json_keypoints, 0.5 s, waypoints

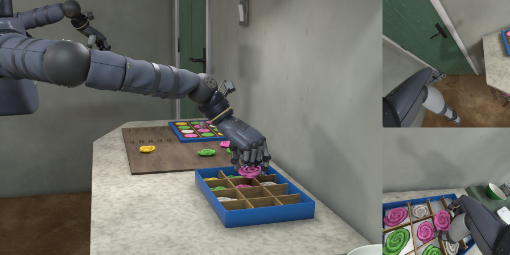R 602 -531 82, 14 11 -98, 64 -77 0, 32, tips 15 14 124, 15 77 125, 6 45 63, -10 42 56, -22 42 51. L 380 479 265, 0 0 -100, -88 -48 0, 96, tips 15 12 123, 21 -106 124, 4 -106 125, -13 -107 122, -28 -104 102. Base. Camera 148 -1454 436, 31 92 -24, 95 -32 0
{"right": {"points": [585.8, -543.9, 199.9, 585.8, -510.7, 81.7, 618.7, -550.6, 81.8], "thumb": [15.1, 14.2, 124.4], "index": [15.3, 77.2, 125.2], "middle": [6.3, 44.9, 62.9], "ring": [-9.8, 42.3, 56.1], "little": [-21.9, 41.5, 51.4]}, "left": {"points": [380.1, 479.8, 385.4, 329.1, 451.6, 265.5, 430.9, 507.1, 265.2], "thumb": [15.1, 12.0, 123.1], "index": [21.1, -105.7, 124.2], "middle": [4.0, -106.2, 125.3], "ring": [-12.5, -106.9, 121.5], "little": [-28.1, -104.4, 102.2]}, "base": [0.0, 0.0, 0.000]}

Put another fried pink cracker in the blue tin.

{"right": {"points": [583.4, -572.5, 193.1, 588.5, -545.1, 75.0, 611.8, -573.3, 75.1], "thumb": [16.0, 26.2, 123.2], "index": [16.3, 65.7, 123.4], "middle": [6.3, 44.3, 63.5], "ring": [-9.8, 42.4, 55.8], "little": [-21.4, 41.1, 51.8]}, "left": {"points": [380.3, 479.9, 385.3, 329.2, 451.7, 265.4, 431.1, 507.2, 265.1]}, "base": [0.0, 0.0, 0.001]}
